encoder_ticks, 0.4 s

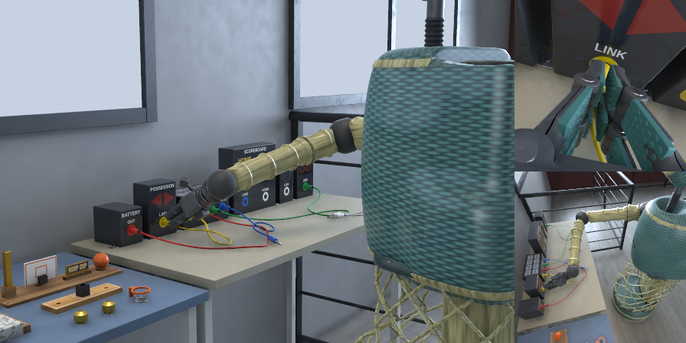R joints 81 13 78 98 20 71 93, 822 200 62, 82 17 -54, 21 -98 0, 5. Torso joints 622. Base. Camera -850 1317 515, 74 -65 -15, -66 -75 0
2968,2196,2931,3164,2274,2855,3106,5,622,0,0,2048

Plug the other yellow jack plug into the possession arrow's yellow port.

2965,2197,2929,3164,2250,2854,3118,0,622,0,0,2048
